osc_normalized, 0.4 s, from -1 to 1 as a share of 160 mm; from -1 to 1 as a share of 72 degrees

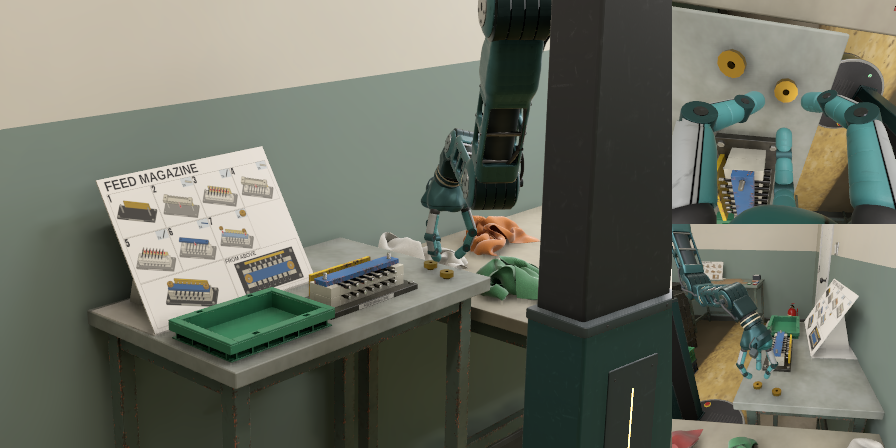R 484 -253 60, -1 0 -100, -96 27 1, 42, tips 0 -31 153, 25 14 153, -24 14 152. Base. Camera -1051 1246 707, 76 -60 -27, -62 -78 0

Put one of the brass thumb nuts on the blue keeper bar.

[0.003, -0.031, -0.024, 0.000, 0.000, 0.000, 0.44, 0.000, 0.000, 0.000, 0.000, 0.000, 0.000, 0.000, 0.000, 0.000, 0.000, 0.000, 0.000]
